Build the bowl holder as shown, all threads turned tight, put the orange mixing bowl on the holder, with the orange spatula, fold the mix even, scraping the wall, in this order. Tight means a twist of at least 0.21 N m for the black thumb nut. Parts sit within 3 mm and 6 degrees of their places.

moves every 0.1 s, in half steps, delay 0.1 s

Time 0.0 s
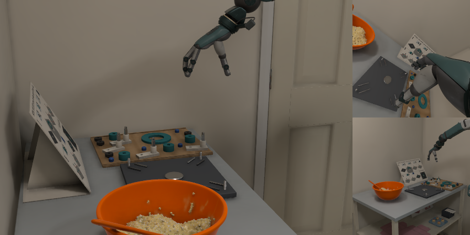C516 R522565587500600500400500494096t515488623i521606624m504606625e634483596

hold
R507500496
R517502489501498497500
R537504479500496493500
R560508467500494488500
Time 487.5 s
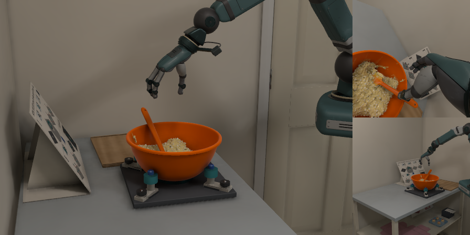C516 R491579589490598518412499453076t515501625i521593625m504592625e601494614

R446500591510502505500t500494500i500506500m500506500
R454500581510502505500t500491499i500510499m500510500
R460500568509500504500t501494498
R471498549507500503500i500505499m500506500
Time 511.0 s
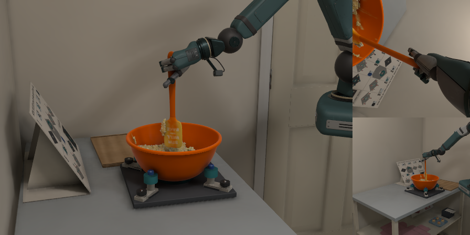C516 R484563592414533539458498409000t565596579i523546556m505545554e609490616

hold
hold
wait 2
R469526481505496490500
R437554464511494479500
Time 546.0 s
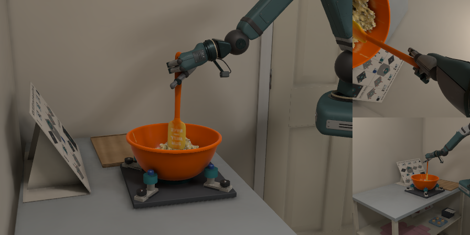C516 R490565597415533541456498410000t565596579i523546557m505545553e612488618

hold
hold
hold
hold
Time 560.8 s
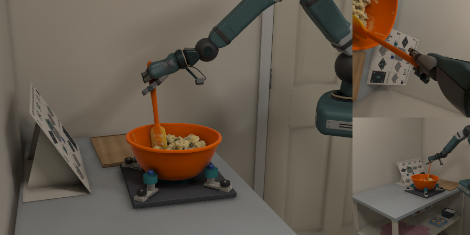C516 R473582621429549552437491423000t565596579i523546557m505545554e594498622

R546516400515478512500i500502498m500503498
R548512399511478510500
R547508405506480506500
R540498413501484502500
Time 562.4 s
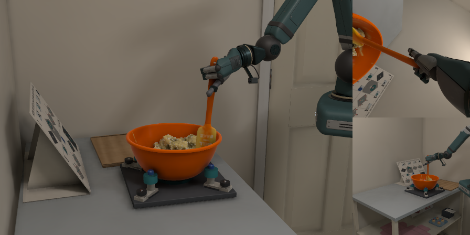C516 R513567576406525524475500403000t565596579i523546556m505545554e624485617

R466572517504506507500
R433568537500512500500
R409548550496516498500
R406530557496518498500
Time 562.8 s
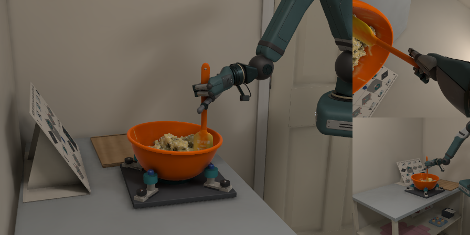C516 R504578580407523528471500404000t564596579i523546556m505545554e611490612

R412516555500516500500
R418500549503512508500
R433474540503510512500
R454448531505506511500
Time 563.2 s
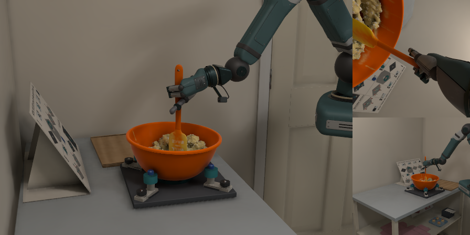C516 R487580590410524537461499408000t565596579i523546556m505545554e600495613

R472422520503504508500
R474416511
R446434503497504495500
R410462500493506485500
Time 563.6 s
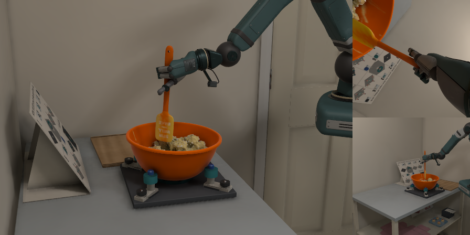C516 R480565594411520540459499409000t565596579i523546556m505545554e603493615

R387484497491506478500
R391496495491506478500
R434498496495504484500
hold
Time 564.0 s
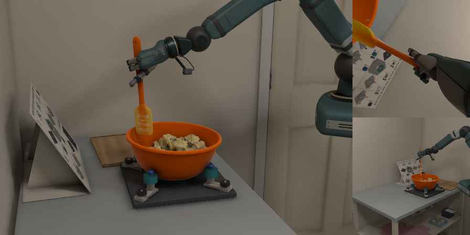C516 R459562594416535543455500411000t565596579i523546556m505545554e593500614

R501498497
R502500496498500501500
hold
hold
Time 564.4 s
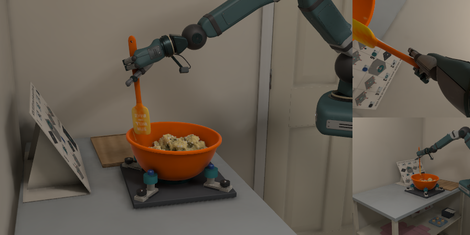C516 R458562593417536542455500411000t565596579i523546556m505545554e591501614

R477532500499502487500
R459566502499504475500
R465590501500504474500
R497586499500502481500
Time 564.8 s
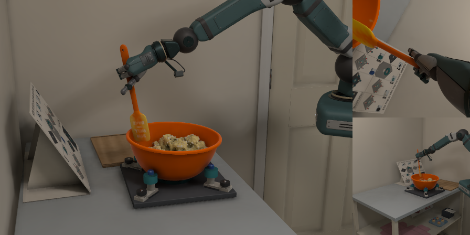C516 R453572594422545544453505412000t565596579i523546556m505545554e586506613

R552558496500498500500
R594534496498496515500
R613516496499494517500
R612510498500494512500
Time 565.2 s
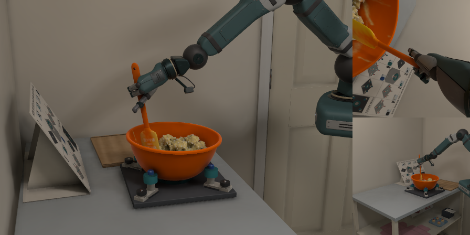C516 R465583593420544542455503411000t565596579i523546556m505545554e586506613

R599504500499496503500
R584494499500496496500
R566472499500498493500
R548448501500498493500
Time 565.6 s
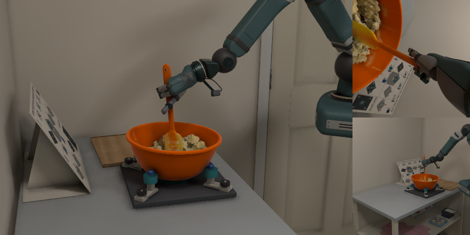C516 R484583592418542539458502410000t565596579i523546556m505545553e598496614

R531428504500500493500
R520420513501502497500
R517436546499508503500
R519462583498514508500
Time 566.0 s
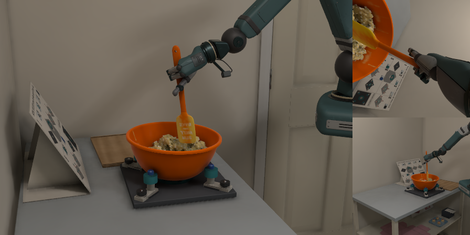C516 R491568594419544540457503410000t565596579i523546556m505545553e611489617

R518478604499518510500
R517484610500520512500
R517486610499520513500
R518494609496522512500
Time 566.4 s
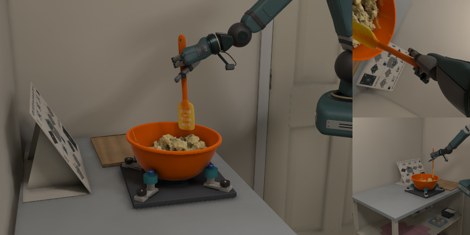C516 R495564614422538549446499416000t565596579i523546556m505545553e618486622

R520522596490522511500
R519554575485520510500
R510578539483512506500
R498582504486504504500
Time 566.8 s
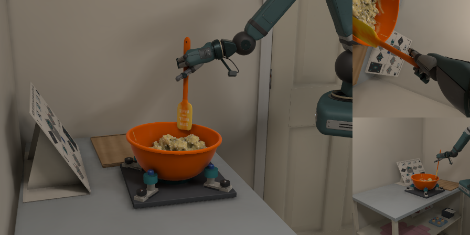C516 R499572632427538556435486425000t565596579i523546556m505545553e615487625

R483564458497492502500
R473542420506482501500
R468522400510478501500
R466514394510478501500
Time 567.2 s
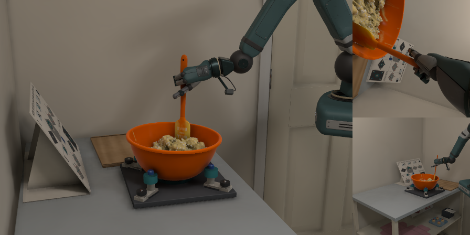C516 R495582621422537551441485421000t565596580i523546556m505545554e605491623

R465508392507478500500
R468504393503480501500
R474494405497484502500
R480478423490490504500
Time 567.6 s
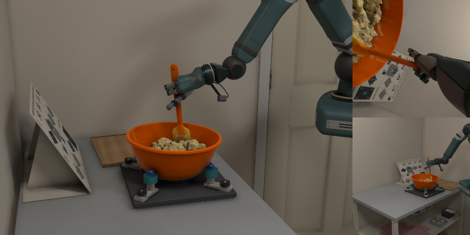C516 R487583599416535541453490412000t565596580i523544555m505545554e599495616

R487450445489492505500
R492428460490494504500
R491422459497494502500
R485430446503490501500
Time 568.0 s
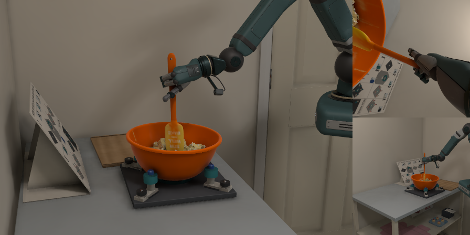C516 R484572589413535535458484411000t565596580i523546556m505545554e602494614

R480452423509486499500
R475472403513482499500
R473484392517480497500
R474490391518480496500
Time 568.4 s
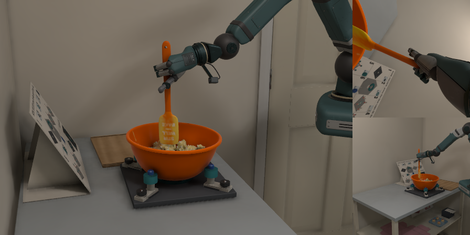C516 R479563572410533529467492406000t565596580i523546556m505545554e604494611

R479508398522480493500
R482532410525480491500
R486560433527484490500
R494580464524488492500
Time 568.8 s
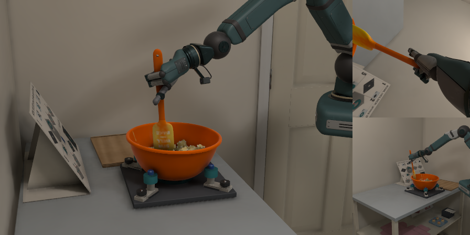C516 R474567552408533522480510403000t565596580i523546556m505545554e598499603

R508570516511498498500
R521548567495508503500
R530528597487514506500
R531518606486516504500
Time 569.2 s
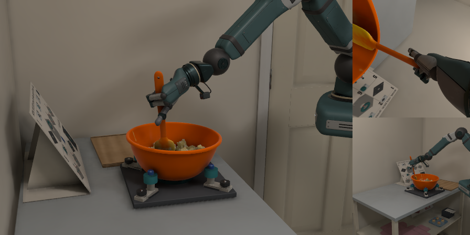C516 R476580559409533525479514403000t565596580i523546556m505545554e593503602

R527514608490518504500
R526510609492518503500
R524502606498516501500
R522492595504512500500
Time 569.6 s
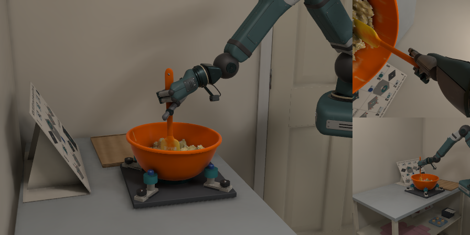C516 R483582580412533534466506406000t564596579i523546556m505545553e597498609

R517472577509508499500
R514450560509506499500
R508426542509504499500
R504418526504502500500
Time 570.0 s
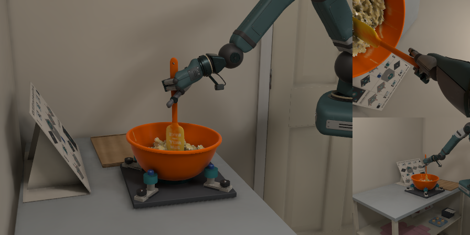C516 R486575594414531540461510409000t564596579i523546557m505545553e603493615

R500444512
R499478506
Ri500501499m500501499
R498500501500500500500
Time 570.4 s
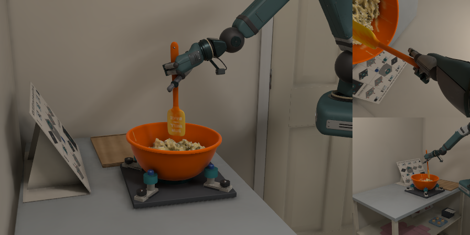C516 R487566596414530542460512409000t565596579i523546556m505545553e610489617

Ri500502499m500503499
hold
R497500495
R484504467497496499500
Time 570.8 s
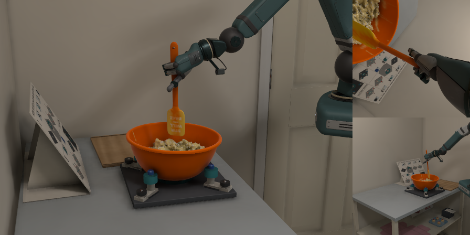C516 R486566597414530542460512409000t565596579i523546557m505545553e610489617

R471506438496492498500
R460510421494490499500
R460512417494490499500
R462512417494490499500
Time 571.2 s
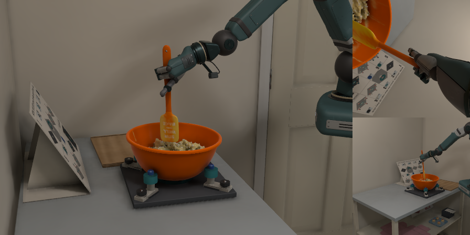C516 R479568582412533535466509407000t565596579i523546557m505545554e603494612

R465510414496490498500
R465516411496490498500
R468522411499490498500
R479538417507486496500
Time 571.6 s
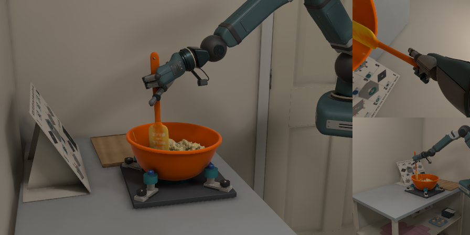C516 R472571567411535529471507404000t565596579i523546557m505545554e596499607

R496550425516484492500
R524556429523480495500
R550554436524478501500
R579542460518480506500
